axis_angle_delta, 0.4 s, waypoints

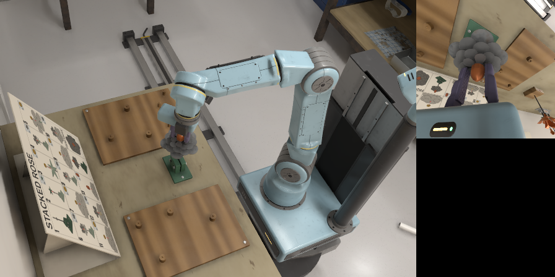R 429 -91 156, -1 1 -100, -68 74 1, 29. Camera 799 595 1166, -34 -52 -79, -90 41 11

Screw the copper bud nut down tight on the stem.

position: -0.4 -0.9 0.0; rotation: 0.01 -0.01 1.00 44.0
